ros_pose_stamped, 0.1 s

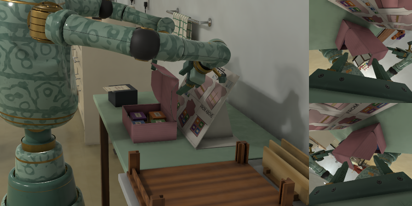R 506 -165 1017, -32 71 -63, -31 -70 -64, 76. L 507 160 1018, -31 -71 -63, 33 -70 63, 72. Base. Camera 41 -1600 1412, 24 92 -30, 97 -24 1
right_pose: {position: {x: 0.5062, y: -0.1647, z: 1.0173}, orientation: {x: -0.898, y: 0.085, z: 0.211, w: 0.377}}
right_gripper: {position: 0.0757}
left_pose: {position: {x: 0.5066, y: 0.1598, z: 1.0180}, orientation: {x: 0.896, y: 0.096, z: -0.215, w: 0.375}}
left_gripper: {position: 0.0718}
base: {forward: 0.0000, left: 0.0000, turn_left: 0.000}

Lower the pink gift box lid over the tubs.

right_pose: {position: {x: 0.5080, y: -0.1645, z: 1.0125}, orientation: {x: -0.865, y: 0.126, z: 0.272, w: 0.402}}
right_gripper: {position: 0.1043}
left_pose: {position: {x: 0.5080, y: 0.1591, z: 1.0132}, orientation: {x: 0.863, y: 0.135, z: -0.275, w: 0.403}}
left_gripper: {position: 0.1038}
